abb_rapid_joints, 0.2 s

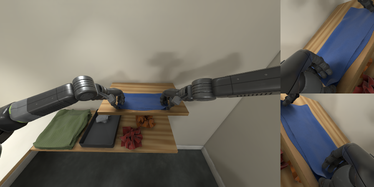R joints -38 140 33 121 67 -22 65, 467 -139 351, 15 9 -98, 85 50 17, 20, tips 15 30 125, 22 65 126, 4 65 126, -13 64 122, -29 68 110. L joints 83 50 -72 119 64 -67 41, 471 118 351, 13 -8 -99, -86 50 -15, 23, tips 15 -28 125, 22 -65 126, 4 -67 126, -13 -68 122, -29 -66 110. Torso joints 399. Base. Head 0 35. Camera 80 1 707, 81 0 -58, 0 -100 0
T_ROB_R: MoveAbsJ [-38.1,140.4,33.2,120.6,67.0,-21.8,65.0], vmax, fine, tool0;
T_ROB_R: g_MoveTo 19.8;
T_ROB_R: Set_thumb [15.1,30.1,124.6];
T_ROB_R: Set_index [21.8,65.2,126.1];
T_ROB_R: Set_middle [3.8,64.6,125.6];
T_ROB_R: Set_ring [-12.7,63.9,121.9];
T_ROB_R: Set_little [-28.5,68.0,109.7];
T_ROB_L: MoveAbsJ [83.1,50.4,-72.2,118.9,63.6,-66.6,40.8], vmax, fine, tool0;
T_ROB_L: g_MoveTo 22.7;
T_ROB_L: Set_thumb [14.8,-28.2,124.6];
T_ROB_L: Set_index [21.6,-65.1,125.6];
T_ROB_L: Set_middle [4.0,-66.5,125.6];
T_ROB_L: Set_ring [-12.5,-68.2,121.8];
T_ROB_L: Set_little [-28.6,-66.0,110.0];
Set_torso [398.9];
Set_base [0.0,0.0,0.0];
Set_head [0.1,35.4];

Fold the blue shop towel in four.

T_ROB_R: MoveAbsJ [-36.3,142.8,31.8,119.4,77.8,-21.4,56.8], vmax, fine, tool0;
T_ROB_R: g_MoveTo 28.9;
T_ROB_R: Set_thumb [15.0,24.4,123.8];
T_ROB_R: Set_index [20.8,68.1,125.1];
T_ROB_R: Set_middle [3.6,68.4,124.7];
T_ROB_R: Set_ring [-12.7,68.4,121.9];
T_ROB_R: Set_little [-27.5,71.0,109.7];
T_ROB_L: MoveAbsJ [84.3,49.6,-72.5,117.9,65.9,-69.0,39.9], vmax, fine, tool0;
T_ROB_L: g_MoveTo 29.2;
T_ROB_L: Set_thumb [14.8,-25.2,124.6];
T_ROB_L: Set_index [20.6,-68.1,125.6];
T_ROB_L: Set_middle [4.0,-68.5,125.6];
T_ROB_L: Set_ring [-12.5,-68.9,121.8];
T_ROB_L: Set_little [-27.6,-71.0,109.0];
Set_base [-0.1,0.0,0.0];
